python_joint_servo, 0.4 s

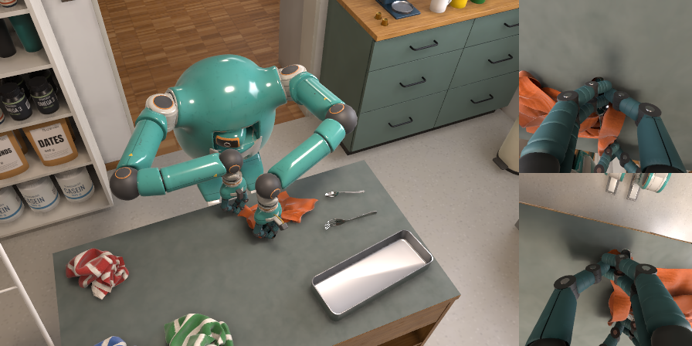R joints 109 56 -70 125 96 -90 -15, 388 -81 881, -1 0 -100, -30 95 1, 0, tips 0 -3 144, 12 3 145, -12 2 146. L joints 130 38 -96 86 -71 76 -1, 513 -10 882, -1 0 -100, 30 -95 0, 0, tips 0 7 143, 12 0 144, -12 -1 144. Torso joints 386. Base. Camera 1274 -280 2101, -62 20 -76, 32 95 -1
right.servo_j([1.909, 0.985, -1.223, 2.173, 1.667, -1.574, -0.263])
right.gripper.move(0.000)
right.move_thumb(0.000, -0.003, 0.144)
right.move_index(0.012, 0.003, 0.145)
right.move_middle(-0.012, 0.002, 0.146)
left.servo_j([2.274, 0.661, -1.681, 1.505, -1.233, 1.319, -0.015])
left.gripper.move(0.000)
left.move_thumb(0.000, 0.007, 0.143)
left.move_index(0.012, 0.000, 0.144)
left.move_middle(-0.012, -0.001, 0.144)
torso.move(0.386)
base.move(0.000, 0.000, 0.000)

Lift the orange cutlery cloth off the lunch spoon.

right.servo_j([1.906, 0.984, -1.225, 2.174, 1.662, -1.572, -0.262])
right.move_thumb(0.000, 0.007, 0.139)
right.move_index(0.012, -0.003, 0.142)
right.move_middle(-0.012, -0.008, 0.141)
left.servo_j([2.271, 0.659, -1.682, 1.505, -1.235, 1.317, -0.015])
left.move_thumb(0.000, 0.000, 0.140)
left.move_index(0.012, 0.005, 0.142)
left.move_middle(-0.012, 0.005, 0.142)
